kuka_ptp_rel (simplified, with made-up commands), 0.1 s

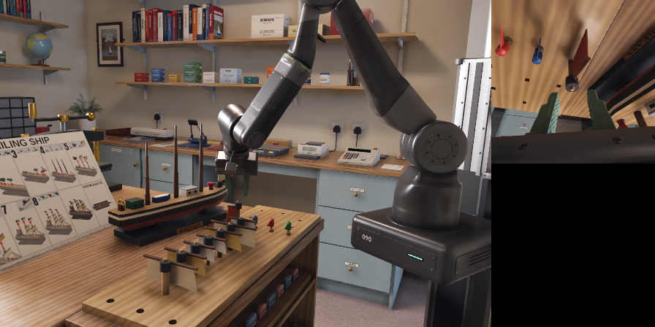R joints 39 45 103 -43 40 -57, 326 -405 122, -26 -35 -90, 80 -60 0, 36. Torso joints 488. Base. Camera 927 534 403, -55 -82 -18, -83 55 3

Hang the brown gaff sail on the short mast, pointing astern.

PTP_REL {A1 0.00, A2 0.32, A3 0.30, A4 -0.98, A5 -0.51, A6 0.66}
